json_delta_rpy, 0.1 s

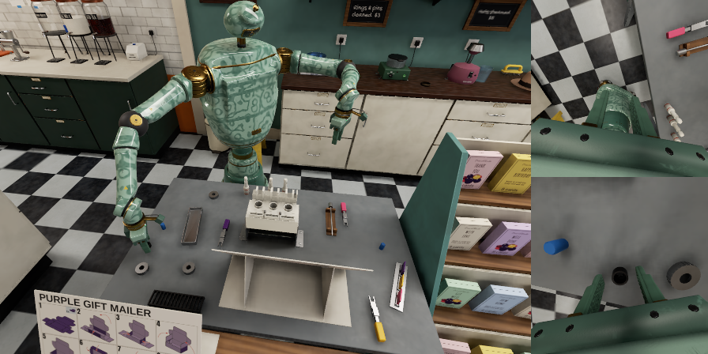R 334 -665 20, 0 0 -100, 96 -27 0, 51. L 491 199 238, 0 -1 -100, 25 -97 0, 34. Base. Camera 1062 -657 858, -59 47 -66, 61 79 1

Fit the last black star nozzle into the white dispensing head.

{"right": {"position": {"x": 0.4, "y": 0.2, "z": -0.5}}}
